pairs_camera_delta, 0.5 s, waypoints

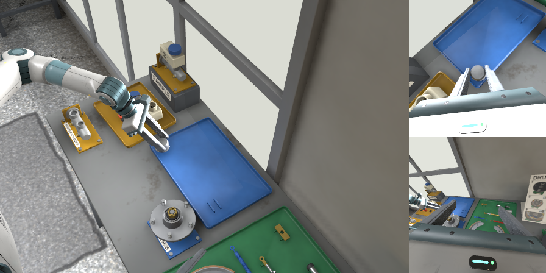R 38 278 783, 46 -31 83, 70 70 -13, 128. L -144 19 1393, 53 60 61, -12 76 -64, 44. Camera 1130, 1 -64 -77

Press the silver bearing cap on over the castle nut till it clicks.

R: position x=+0 y=+1 z=+0 rotation rx=+0.0 ry=+0.0 rz=+0.1 | L: position x=+32 y=+67 z=-188 rotation rx=+0.5 ry=-0.8 rz=-1.1 grip=-10
